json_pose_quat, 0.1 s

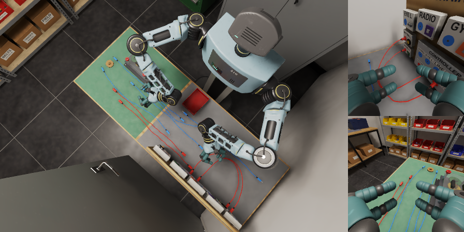R 450 -277 1088, 44 -77 -46, -87 -49 0, 32, tips 19 -24 109, 19 24 109, -19 25 109, -19 -25 110. L 449 282 1085, 44 76 -47, 87 -50 1, 32, tips 19 24 109, 19 -25 110, -19 -24 109, -19 25 110. Base. Camera 536 63 2213, -11 -10 -99, -68 74 0
{"right": {"position": [0.450, -0.277, 1.088], "rotation": [0.263, 0.739, -0.429, 0.448], "gripper": 0.032, "thumb": [0.019, -0.024, 0.109], "index": [0.019, 0.024, 0.109], "middle": [-0.019, 0.025, 0.109], "ring": [-0.019, -0.025, 0.110]}, "left": {"position": [0.449, 0.282, 1.085], "rotation": [0.255, -0.742, -0.430, -0.447], "gripper": 0.032, "thumb": [0.019, 0.024, 0.109], "index": [0.019, -0.025, 0.110], "middle": [-0.019, -0.024, 0.109], "ring": [-0.019, 0.025, 0.110]}, "base": [0.000, 0.000, 0.000]}

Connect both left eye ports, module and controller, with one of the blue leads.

{"right": {"position": [0.450, -0.280, 1.087], "rotation": [0.262, 0.739, -0.429, 0.448], "gripper": 0.033, "thumb": [0.019, -0.025, 0.109], "index": [0.019, 0.024, 0.110], "ring": [-0.019, -0.025, 0.109]}, "left": {"position": [0.450, 0.279, 1.086], "rotation": [0.256, -0.742, -0.429, -0.448], "gripper": 0.033, "middle": [-0.019, -0.025, 0.109], "ring": [-0.019, 0.025, 0.109]}}
